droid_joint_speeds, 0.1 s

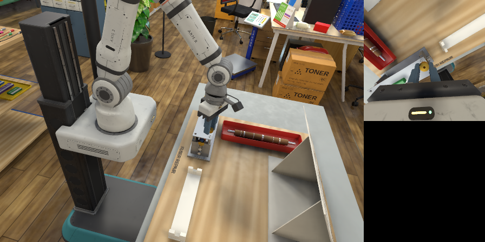R joints 3 8 131 0 41 -153, 427 -18 169, 1 -1 -100, -48 -88 0, 23. Torso joints 484. Base. Camera 439 -695 733, -13 77 -63, 97 23 7

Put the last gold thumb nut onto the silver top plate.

[-0.05, 0.10, 0.02, 0.00, -0.15, -0.52, 0.86, 0.000, 0.000, 0.000, 0.00]
